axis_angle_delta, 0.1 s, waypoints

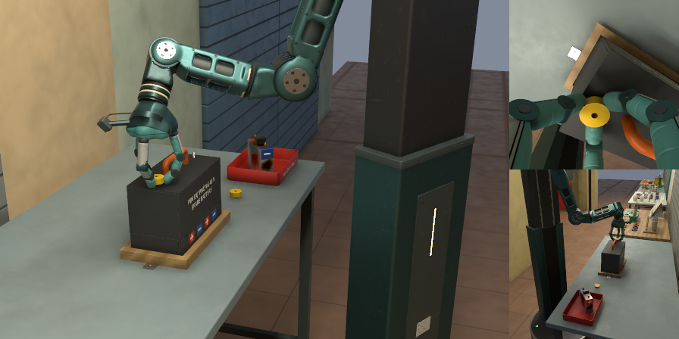R 252 347 959, -1 -1 -100, 51 -86 1, 22, tips 0 -18 151, 17 10 151, -18 10 152. Base. Camera -842 1039 1450, 71 -62 -35, -66 -75 0

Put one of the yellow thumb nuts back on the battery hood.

position: 0.0 0.0 -0.1; rotation: -0.16 0.02 -0.99 0.2; gripper: 0.7; thumb: 0.0 1.8 -0.9; index: -2.4 -1.2 -1.4; middle: 2.6 -1.6 -1.7
base: 0.0 0.0 0.0
